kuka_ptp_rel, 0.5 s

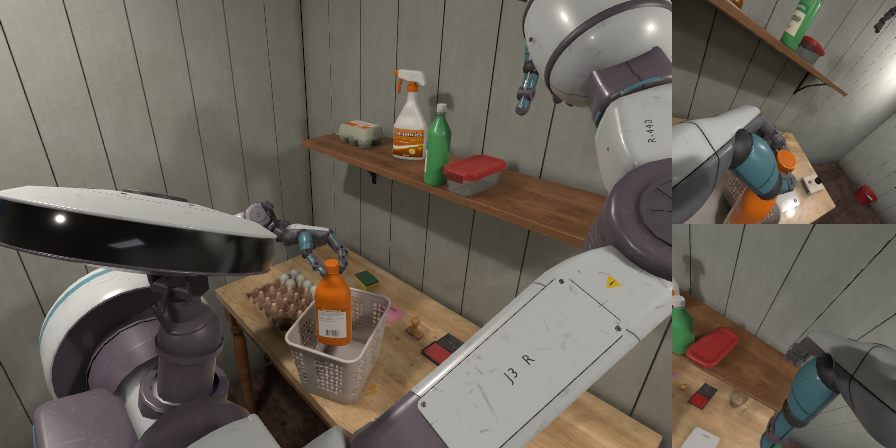R joints 136 18 -72 65 78 -102 45, 765 -26 1632, 0 0 -100, 100 0 0, 119, tips 21 -14 152, 30 130 154, 6 130 155. L joints 7 66 18 115 121 -57 22, 539 341 1188, -16 -88 -45, -98 17 1, 31, tips 22 -31 153, 29 -82 154, 6 -83 154. Torso joints 528. Camera -15 -409 1781, 54 71 -45, 79 -62 -3

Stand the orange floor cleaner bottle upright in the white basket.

R: PTP_REL {A1 -0.15, A2 0.04, A3 -0.03, A4 0.07, A5 0.01, A6 0.05, A7 0.03}
L: PTP_REL {A1 -1.96, A2 -6.16, A3 -5.45, A4 -3.63, A5 -3.21, A6 0.79, A7 -8.81}
L: GRIP(15.8)
